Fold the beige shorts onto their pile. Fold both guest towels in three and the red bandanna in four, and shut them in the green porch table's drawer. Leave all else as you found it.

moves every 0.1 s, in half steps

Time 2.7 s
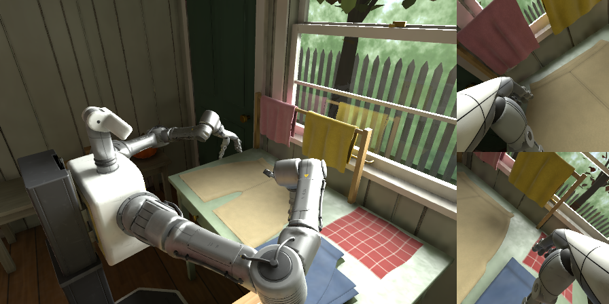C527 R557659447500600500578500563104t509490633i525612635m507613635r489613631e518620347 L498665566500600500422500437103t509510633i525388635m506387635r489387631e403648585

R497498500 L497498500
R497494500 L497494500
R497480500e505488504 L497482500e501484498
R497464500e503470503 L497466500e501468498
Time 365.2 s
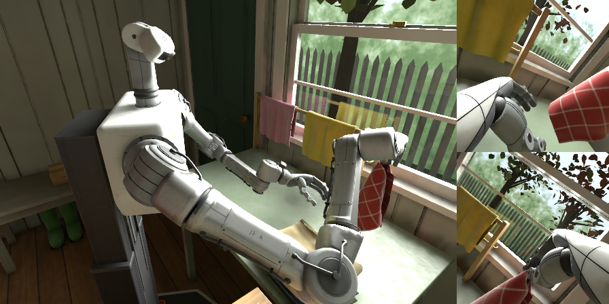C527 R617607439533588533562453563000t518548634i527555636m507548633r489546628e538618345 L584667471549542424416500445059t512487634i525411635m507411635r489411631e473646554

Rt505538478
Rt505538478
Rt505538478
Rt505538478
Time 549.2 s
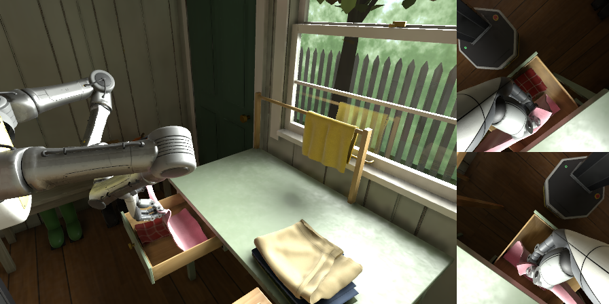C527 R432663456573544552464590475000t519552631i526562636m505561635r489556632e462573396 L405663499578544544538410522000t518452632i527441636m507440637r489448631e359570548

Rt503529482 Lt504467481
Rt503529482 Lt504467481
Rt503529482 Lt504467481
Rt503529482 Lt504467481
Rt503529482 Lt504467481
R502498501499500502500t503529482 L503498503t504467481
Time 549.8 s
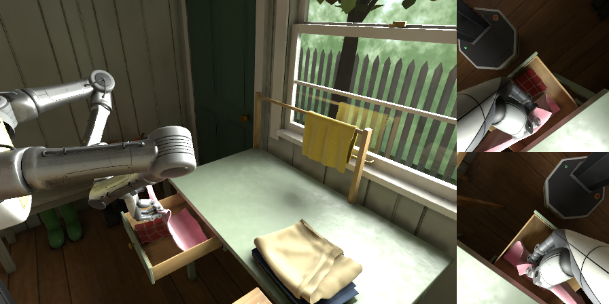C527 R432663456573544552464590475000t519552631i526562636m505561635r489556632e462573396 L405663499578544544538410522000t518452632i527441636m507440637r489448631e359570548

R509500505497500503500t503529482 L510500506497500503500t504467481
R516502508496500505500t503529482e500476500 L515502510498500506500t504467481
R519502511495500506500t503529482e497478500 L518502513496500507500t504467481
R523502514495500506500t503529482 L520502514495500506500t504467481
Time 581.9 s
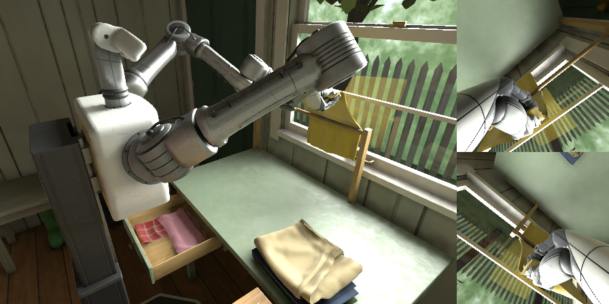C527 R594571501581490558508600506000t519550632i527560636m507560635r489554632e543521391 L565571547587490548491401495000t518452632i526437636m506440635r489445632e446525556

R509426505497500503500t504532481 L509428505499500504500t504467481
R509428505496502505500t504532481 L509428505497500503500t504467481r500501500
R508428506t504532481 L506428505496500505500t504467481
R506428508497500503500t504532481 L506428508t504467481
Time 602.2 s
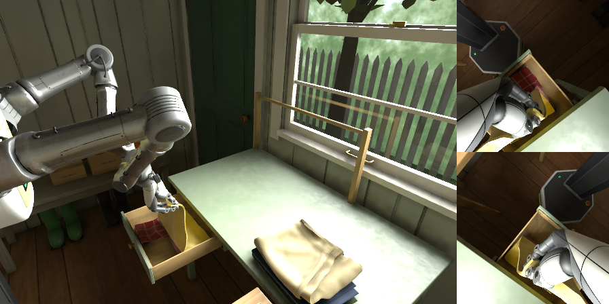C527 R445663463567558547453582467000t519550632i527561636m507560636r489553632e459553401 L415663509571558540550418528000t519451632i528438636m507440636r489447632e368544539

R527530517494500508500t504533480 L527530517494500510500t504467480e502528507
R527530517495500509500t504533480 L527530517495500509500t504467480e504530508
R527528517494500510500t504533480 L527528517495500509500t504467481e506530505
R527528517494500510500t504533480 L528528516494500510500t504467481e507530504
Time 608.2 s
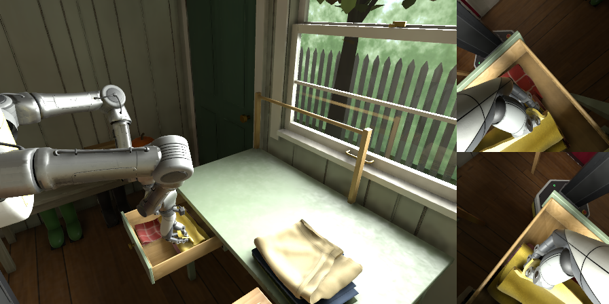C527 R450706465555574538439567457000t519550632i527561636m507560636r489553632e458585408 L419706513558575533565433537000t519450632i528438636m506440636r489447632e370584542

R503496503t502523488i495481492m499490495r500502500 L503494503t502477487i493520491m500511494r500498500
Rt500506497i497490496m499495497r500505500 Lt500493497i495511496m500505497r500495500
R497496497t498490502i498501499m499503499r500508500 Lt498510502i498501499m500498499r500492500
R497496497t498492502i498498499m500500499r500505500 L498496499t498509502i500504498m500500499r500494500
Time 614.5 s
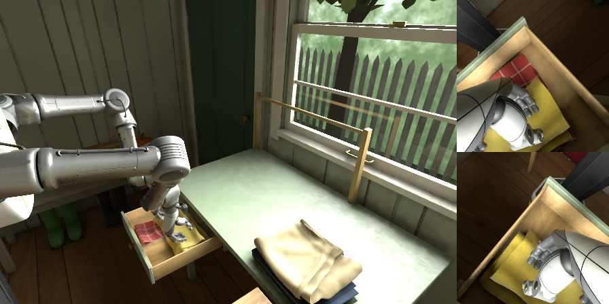C527 R449709473553577537437564457029t515528634i525573635m506574635r488574632e454588414 L426709509556576533566435538030t515473634i525426636m506426635r489425631e376586536

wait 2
R500500500
R502500501 L502500501
R504502501 L503502503
R504502501 L504502501
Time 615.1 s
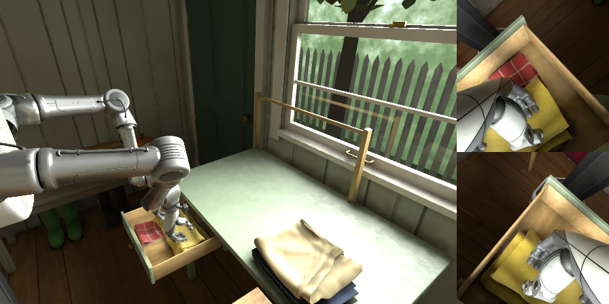C527 R450709473553576537437564457029t515528634i525573635m506574635r488574632e454588414 L427709509556576533566435539030t515473634i525426636m506426635r489425631e376587536

R504500501 L506502502
R507500504 L506500505
R509500505 L506498505
R508500506 L509498505
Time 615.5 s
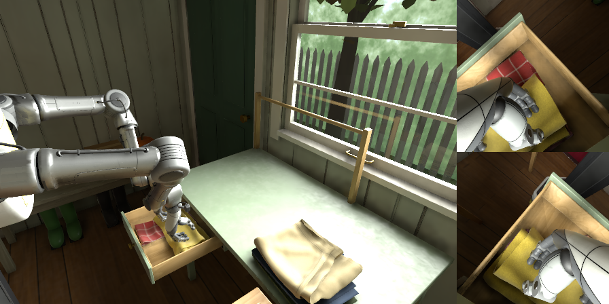C527 R452710474553576537437564457029t515528634i525573635m506574635r488574632e454589415 L429710510556576533566435539030t515473634i525426636m506426635r489425631e376587535

R506498505 L509500505
R507498504 L507500504
R507498504 L506498502
R505498504 L504498501
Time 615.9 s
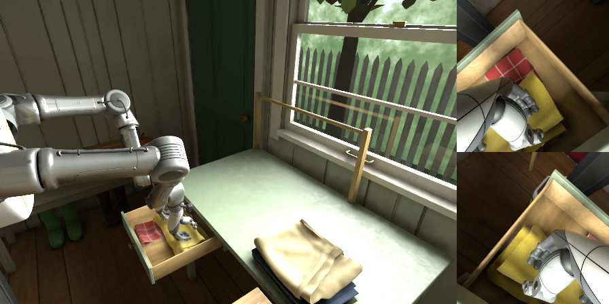C527 R454710475553576537437564457029t515528634i525573635m506574635r488574632e453589415 L431710512556576533566435538030t515473634i525426636m506426635r489425631e377587534

L502498501
R498498499
hold
hold
R494498495 L494498495
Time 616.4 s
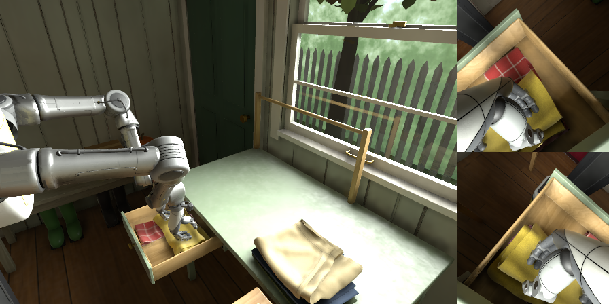C527 R454710476553576537437564457029t515528634i525573635m506574635r488574632e453589416 L431710512556576533566435538030t515473634i525426636m506426635r489425631e377587534

R488498493 L488498493
R486498491 L485496490
R486496491 L486496491
R492500494 L491500495
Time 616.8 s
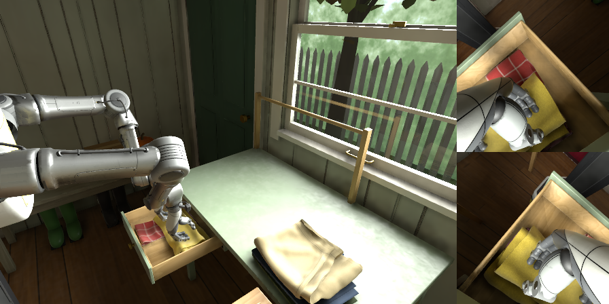C527 R452710474553576537437565457029t515528634i525573635m506574635r488574632e454589415 L429710510556576533566435538030t515473634i525426636m506426635r489425631e376587535

R497504497 L496504499
R498506499 L498506499
R498506499 L498508499
R497506497 L498506499
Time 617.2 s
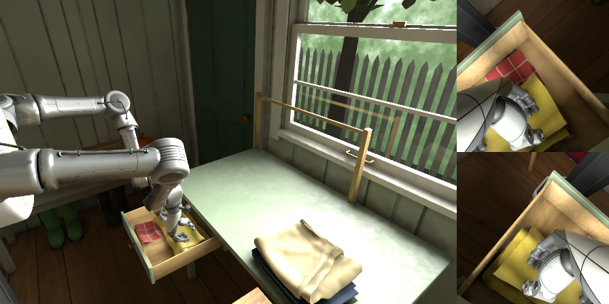C527 R452711474553576537437564457029t515528634i525573635m506574635r488574632e453590415 L429711510556576533566435539030t515473634i525426636m506426635r489425631e376588535

R497506497 L498504499
hold
hold
hold
R500498500 L500500500
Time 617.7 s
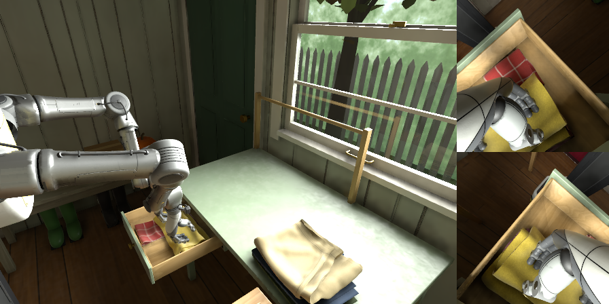C527 R451712474553577537437564457029t515528634i525573635m506573635r488574632e453591415 L429712510556576533566435538030t515473634i525426636m506427635r489425631e376589534

R502500501 L500502500
R504500501 L502502501
R504502501 L503502503
R506500502 L505502504
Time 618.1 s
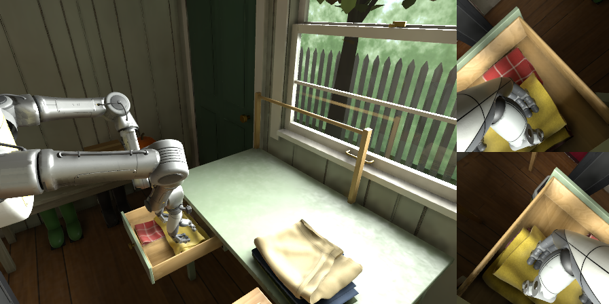C527 R452713475553577537437564457029t515528634i525573635m506573635r488574632e453591415 L430713511556576533566435539030t515473634i525426636m506427635r489425631e376589534

R505500504m500501500 L505500504i499500500
R507498504 L507498504500500500500m501499500
R509500505m501501501 L509498505
R509500505 L510500506
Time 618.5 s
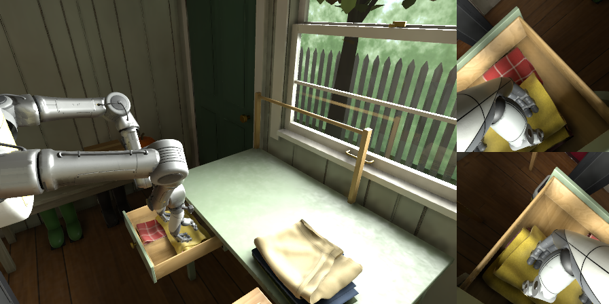C527 R454713476553577537437564457030t515528634i525573635m506574635r488574632e453591416 L431713512555577533566436539030t515473634i524426635m507426635r489425631e377589533

R507500504i501500501 L508500506
R507498504 L506498505i501501500
R506498502 L505498504m500499501
hold
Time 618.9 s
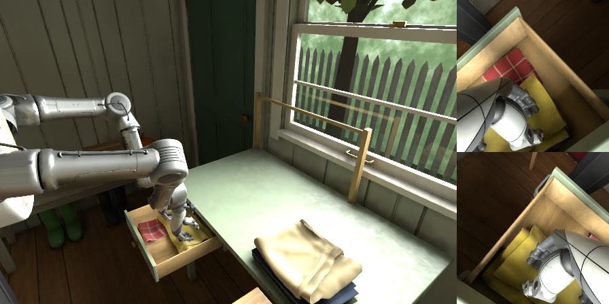C527 R456713477553577537437564457030t515528634i525573636m507574636r488574632e452591416 L433713513555577532566436539030t515473634i525427635m507426635r489425631e378589533

Ri500501500
Rm499500499 L498500499i500499500m499500500
Ri499501499
R500498500i499500499 L498498499t500501500i500498500m500498500r500499500
R498488499 L498486499i500498500m500498500
R497474497t500501500i500499500m500499500r500499500 L496474499t500502500i500497500m500497500r500499500
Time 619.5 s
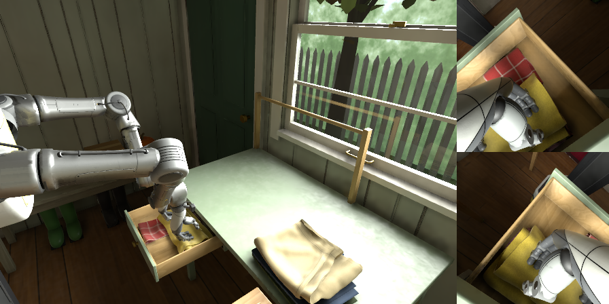C527 R456711477553577537437564457030t515528634i524573635m506574635r488574632e453590416 L433711513556577533566436539032t515473634i525425635m506425635r489425631e378589533

R495464496t500503499m501500500r500496500 L493466499i500497500m500497500r500499500
R491460495t500500501i500500501r500498500 L491460498r500498500
R479458491t500500501i500501500m500501500r500498500 L484454500t500503500i500498500m500498500r500497500
R464458481t500507499i500496499m500498500r500497500 L473452504501500498500t500502500m500499500
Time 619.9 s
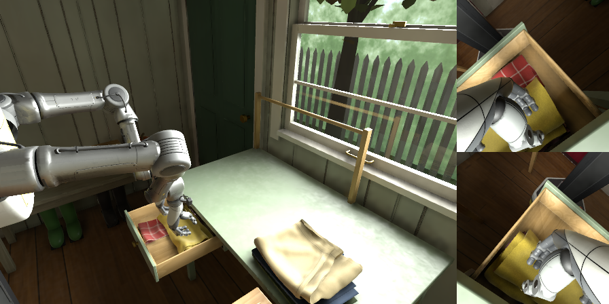C527 R453703475553576537437565457028t515529634i524573635m507574635r489571632e455584414 L430702513556576533566435538037t514476634i525422635m506422635r489422631e376582536

R449454473t500502500i500498500m500499501r500500499 L464450506503500497500t499504500i500497500m500497500r500497500
R439454470t500501500i500497500m500496500r500500499 L455446507503500497500t500502500i500499500m500499500r500499500
R433456468500500497500t500504499m500499500r500501500 L452444507501500496500t499504500i500496500m500496500r500496500
R430460465t500501500i500499500m500499500r500499500 L451444509501500496500t500501500i500499500m500499500r500498500
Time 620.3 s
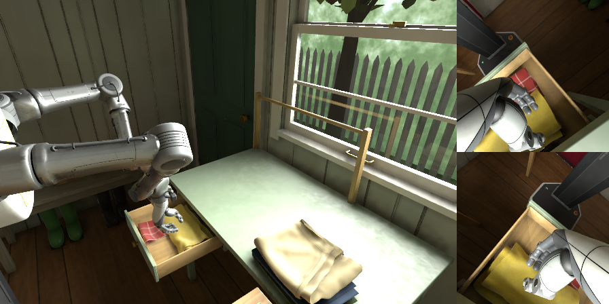C527 R440693469554576537438565457020t516534634i524570635m507571635r488571631e457577411 L421691515558574534564433538044t514479634i525419635m506419636r489419632e369573544

R429466464t500501500 L450446507503500497500t499504500i500496500m500496500r500496500
R432474466t500505498i500497499m500498499r500497500 L452448507503500497500t500501500i500499500m500499500r500499500
R430488465501500498500t500501500i500498500m500497500 L455452507t499504500i500496500m500496500r500496500
R427500463503500497500t500503500m500499500r500497500 L458456507503498497500t500501500i500499500m500499500r500499500
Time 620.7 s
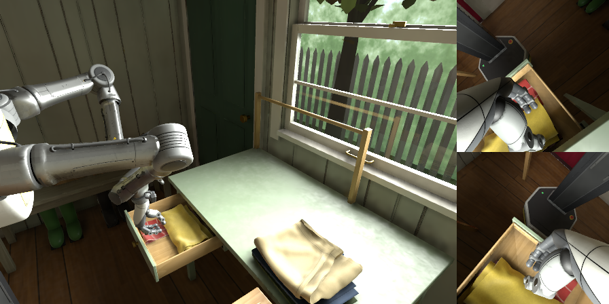C527 R425689461555575537438566458016t516536633i524568635m507569635r489568631e458577409 L411680517560572534562431536050t513482634i525416635m507416636r489415632e359564550

R426506461t501513496i499493498m500497499 L464462506503498497500t499504500i500496500m500496500r500496500
R426508461503500497500t500499501i500499500m500498500r500498500 L471470504503500497500t499504500i500496500m500496500r500496500
R427510460t499496501m500500501r500498500 L483484502
R430512462503500497500t499502500i500498500m500499500r500497500
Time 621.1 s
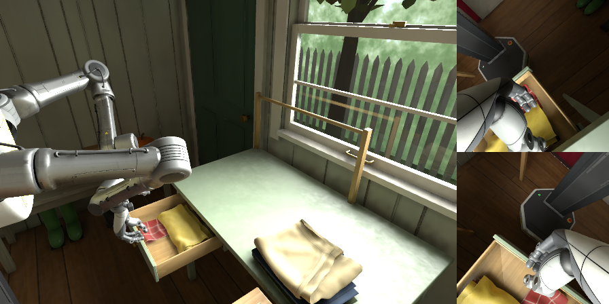C527 R409691453556573538440568459013t516537633i524566635m507567635r489565631e456587410 L406675518561571535561429536058t513486634i525412635m507412636r489411631e353561554

R440512468t500498501i501501501m500499500r500499500 Lt500501500
R451514475503500497500t500501501i501498501m500496500r500498500e486542517
R469524484504500495500i500498501m500496501e486540514
R485534493504500493500t500503499i499497499m500499500r500498500
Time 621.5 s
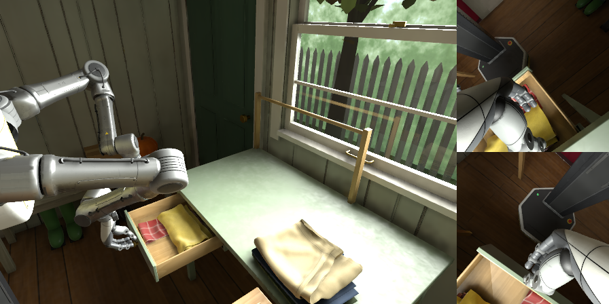C527 R401695449559570540442571460008t517539634i525563636m507563636r489563631e453597414 L407675518561571536561429536059t512487634i525412635m507411636r489411631e353561554

R493544496504500493500t501514496i499492497m500496498
R493552496505500494500t500501501i500498500m500497500r500498500
R493554496506500492500t500501500i500498500m500498500r500499500 L500498497
R494556495506500492500t499495502i500502501m500501501
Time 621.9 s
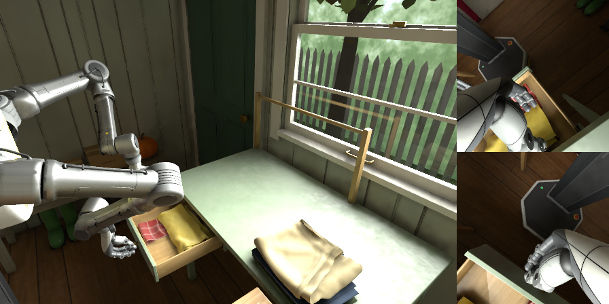C527 R400706449563565542446576463000t517544634i524559635m507561635r489561631e449608414 L407675518561571536561429536059t512487634i525412635m507411636r489411631e353561554

R494554495506500492500t500500501i500499501m500498501r500497500
R494548498505500494500t500502501i501497501m500495500r500496500
R494542498505498494500t501504500i500495500m500494500r500496500
R497532497505498494500t501507498i499495498m500497499r500497500e487540484
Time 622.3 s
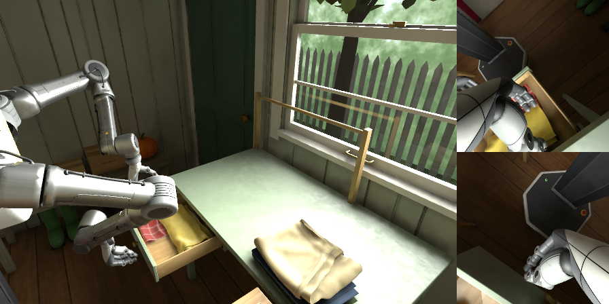C527 R399716449566560545450580466000t518545635i525557636m507556636r489557631e444618413 L407675518561571536561429536059t512487634i525412635m507411636r489411631e353561554

R497518497504500495500t502520492i498489495m499494497e493530484
Rt503524489i497487494m499493496e498512490
Rt501514495i498491497m500496498
Rt501503499i499497499m500501500
R501498498t500501499i500497499
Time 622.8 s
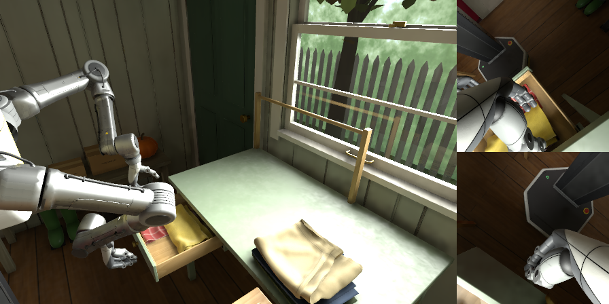C527 R399718449567559546451581467000t518548634i525557636m506555634r489556631e443623411 L407675518561571536561429536059t512487634i525412635m507411636r489411631e353561554

R506500502503500497500t500501499
R512504505504500495500
R516506508504500493500i500498499e501506493
R519506511504500493500e500512484
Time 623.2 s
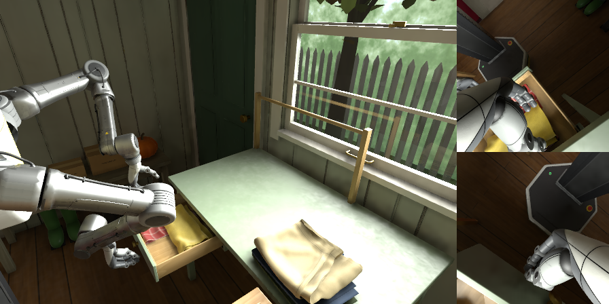C527 R401718450568556546453583468000t518546634i525557636m506555634r489556631e443623410 L407675518561571536561429536059t512487634i525412635m507411636r489411631e353561554

R521506512505500494500e502516476
R524504512505500494500e503510481
R525502513505498494500
R527502517505500494500t501506498i499495499m500498500
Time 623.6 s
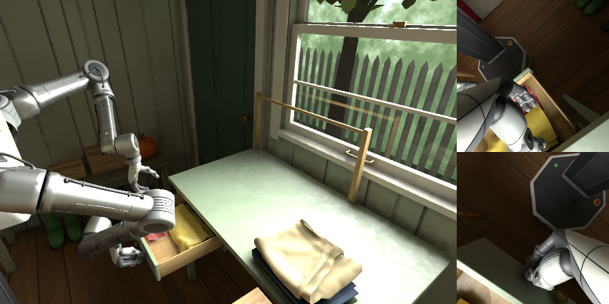C527 R406720454571551549458586471000t518547633i526558635m506555634r489556631e443625407 L407675518561571536561429536059t512487634i525412635m507411636r489411631e353561554

R530500520505500494500t500502499i499497499m500500501
R533500520505500491500
R537500521505500491500t500501500
R535500521505500494500
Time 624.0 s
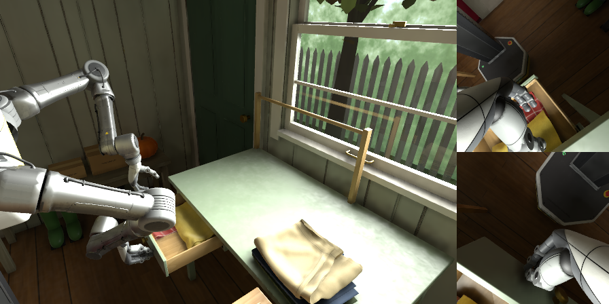C527 R413720458574546550462589474000t518547633i525558636m506555635r489556631e444624407 L407675518561571536561429536059t512487634i525412635m507411636r489411631e353561554

R535500521505500494500
R536500522505498494500
R537498521505498494500
R536498519505500494500
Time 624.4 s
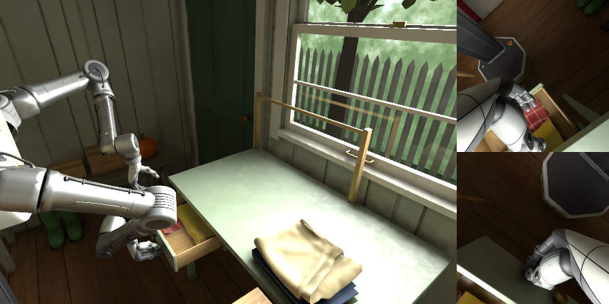C527 R422720463576540552467592477000t518547633i525558636m506555635r489556631e445623408 L407675518561571536561429536059t512487634i525412635m507411636r489411631e353561554

R533500520504500493500
R531500518504500493500t500501499
R528500516506500492500i500498499e498510490
R524500515506500492500e498520477
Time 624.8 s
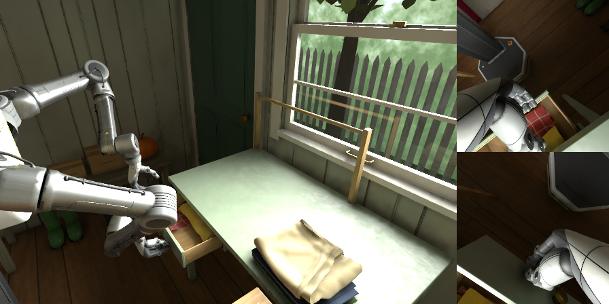C527 R429720468578534553472594481000t518547633i525558635m506555635r489556631e444623407 L407675518561571536561429536059t512487634i525412635m507411636r489411631e353561554

R521500509505500494500e497518482
R516500508505500494500
R509500505
hold
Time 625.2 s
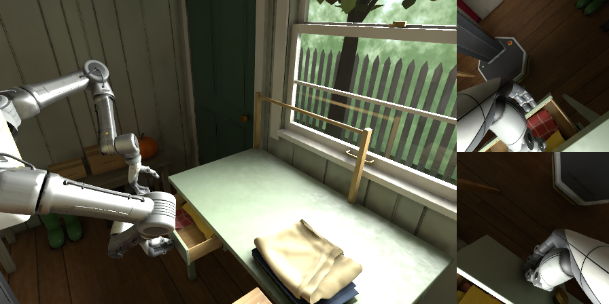C527 R432720470579529554476596484000t518547633i526558635m506555635r489556631e444626405 L407675518561571536561429536059t512487634i525412635m507411636r489411631e353561554

hold
R509498505503500497500
R521500512504500493500i499497500
R530500517504500493500t503515494i498490496m500496497
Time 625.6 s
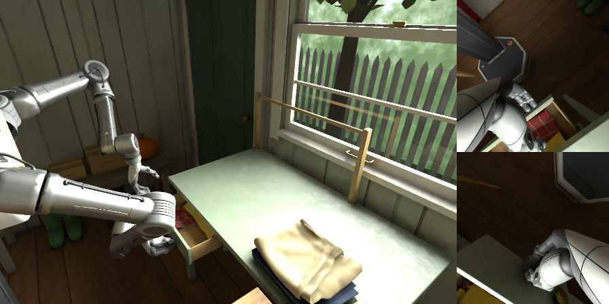C527 R434720471580526554478596485000t518547633i526558636m506555635r489556631e443626405 L407675518561571536561429536059t512487634i525412635m507411636r489411631e353561554

R535500521505500494500t502509497i498493497m500497498
R542500525505500494500t500501500i499498499m501500500
R545500527505500494500t500499500i499498500m500501501
R547498528505500494500
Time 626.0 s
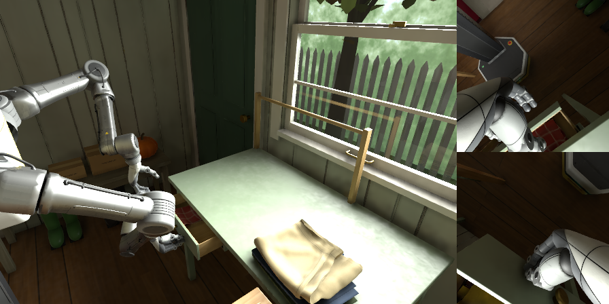C527 R443720477581521555483598488000t518548633i526558636m507555635r489556631e443626406 L407675518561571536561429536059t512487634i525412635m507411636r489411631e353561554

R547498528505500491500
R545498527505500491500
R542500525505500494500t500501500e493500515
R538500524505500494500
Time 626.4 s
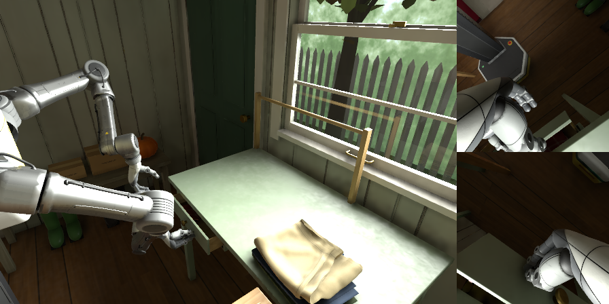C527 R453720483582514555489599492000t518547633i526557636m506555635r489556631e442626408 L407675518561571536561429536059t512487634i525412635m507411636r489411631e353561554

R533498520505500494500
R525498513
R518498510501500498500
R514498509
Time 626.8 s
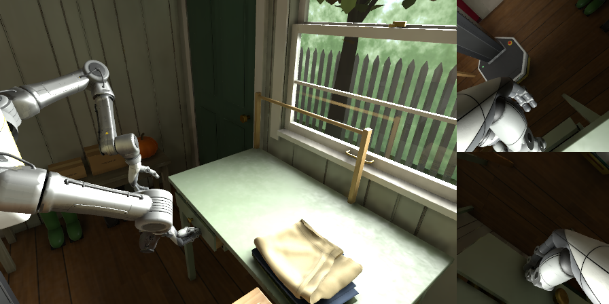C527 R459720487583510555492600495000t518547633i526558636m506555635r489556631e441627410 L407675518561571536561429536059t512487634i525412635m507411636r489411631e353561554

R512498507
R513498506
R513498506
R513498506501500498500
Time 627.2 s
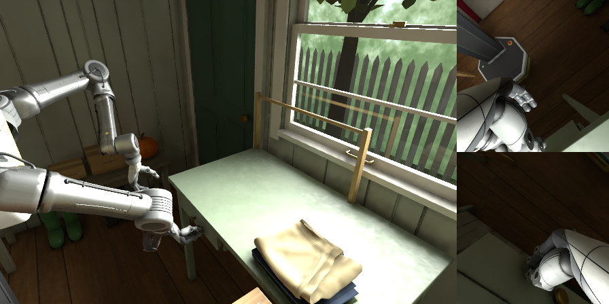C527 R461720489583510555492600495000t518547633i526558636m506555635r489556631e440627411 L407675518561571536561429536059t512487634i525412635m507411636r489411631e353561554

R510498506
R507498504t502508498i499494498m500498499
R506498502t505523490i497486493m500494496
Rt508535480i495478488m499490494
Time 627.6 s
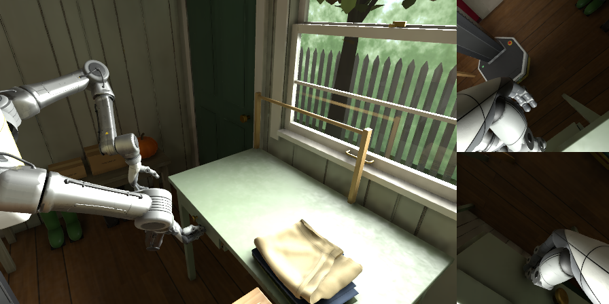C527 R464720490583509555492600495000t518549633i526557636m506554634r489556631e440627411 L407675518561571536561429536059t512487634i525412635m507411636r489411631e353561554

Rt508535479i494478488m499490494
Ri494476488m500492496
Rt504531482
Rt504530481i494473487
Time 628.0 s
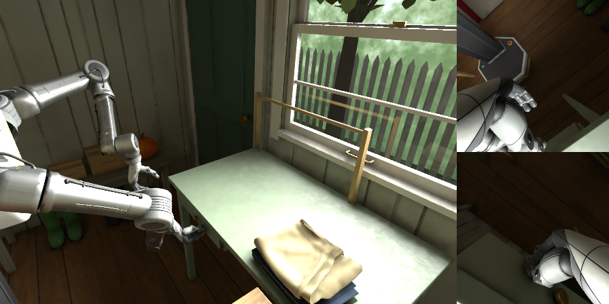C527 R464720490583509555492600495000t520555631i525561636m506546630r489556631e440627411 L407675518561571536561429536059t512487634i525412635m507411636r489411631e353561554

R503498500t503530481m500499499
Rt503527484i494474488m500499500
R504498501t504520488i494479491m500501501
R504498501t503512493i496484494m500503502
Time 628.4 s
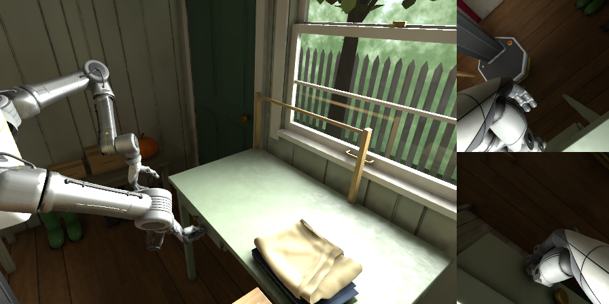C527 R464720491583509555492600495000t520555631i528559636m506547631r489556631e440627411 L407675518561571536561429536059t512487634i525412635m507411636r489411631e353561554

R504498501t501504497i496490497m500505503
R504498501t500498499i496494498m500506503
R506498502t499494501i497497500m500507504
R506498505i499497500
